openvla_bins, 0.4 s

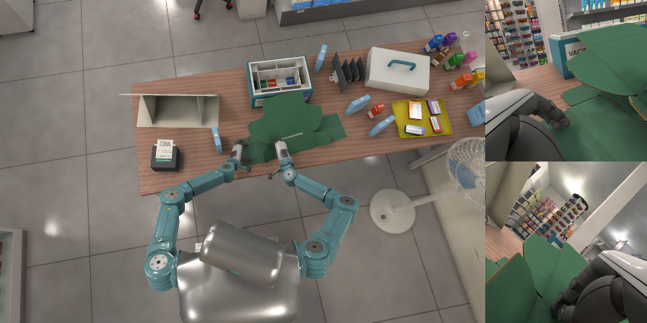R 167 -87 1545, -9 -33 94, -13 -93 -34, 0, tips 12 46 122, 21 46 124, 4 52 126. L 24 -40 1565, 51 7 86, 18 96 -19, 63, tips 25 -14 124, 21 -89 126, 6 -95 124. Base. Camera 2278, 0 -30 -96

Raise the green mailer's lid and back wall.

128 128 128 128 128 128 0 128 128 128 127 128 128 128 129 128 128 128 128 128 128 128 182 128 128 128 128 128 128 128 128 128 128 128 128
